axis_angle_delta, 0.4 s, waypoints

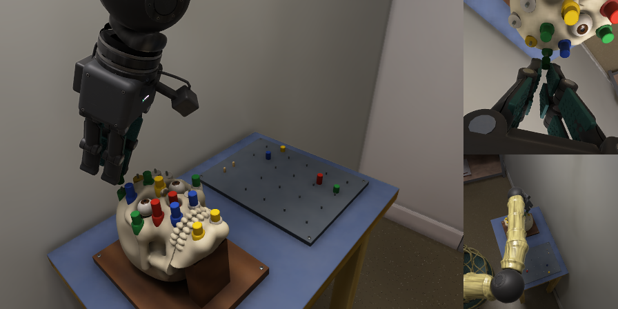R 639 184 177, 31 29 -90, -67 74 0, 10. Camera 240 244 414, 71 -46 -54, -57 -82 -5

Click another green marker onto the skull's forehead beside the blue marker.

position: 0.0 0.0 -0.7; rotation: -0.46 0.04 0.89 0.3; gripper: 0.0
